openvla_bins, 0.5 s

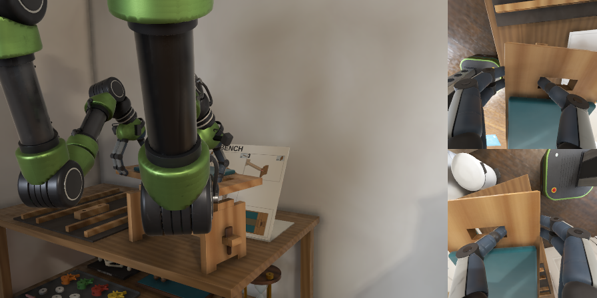R -38 84 906, 2 99 13, -69 10 -71, 48, tips 0 -32 145, 12 33 146, -12 33 146. L -271 58 1127, 2 99 13, 69 -10 72, 48, tips 0 32 144, 12 -33 146, -12 -33 146. Base. Camera 1169, -2 -99 -14

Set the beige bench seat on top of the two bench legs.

126 147 133 128 128 128 66 128 128 128 128 128 128 128 128 128 124 147 132 129 126 129 66 128 128 128 128 128 128 128 128 128 128 128 128
